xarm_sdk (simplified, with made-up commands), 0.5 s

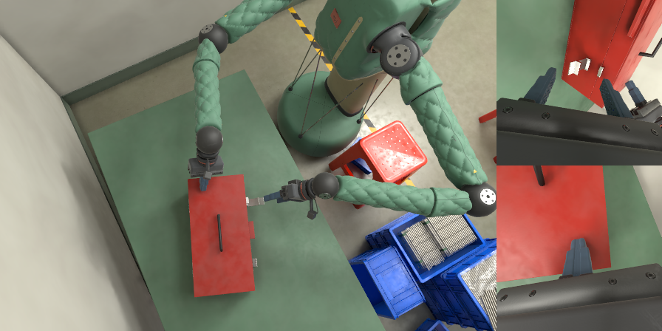R 906 296 178, 37 40 -84, 92 -28 28, 0. L 702 448 140, 70 -28 -66, 61 -25 75, 70. Camera 959 615 1460, -17 -23 -96, -87 48 4
right.set_servo_cartesian([905.7, 296.2, 178.1, 161.7, -27.9, 82.1])
right.set_gripper_position(0)
left.set_servo_cartesian([702.1, 447.7, 140.3, 131.3, -0.1, 67.7])
left.set_gripper_position(543)

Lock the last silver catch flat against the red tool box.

right.set_servo_cartesian([906.1, 297.1, 165.4, 162.6, -27.1, 81.6])
right.set_gripper_position(4)
left.set_servo_cartesian([698.6, 438.0, 135.1, 130.2, 0.2, 67.4])
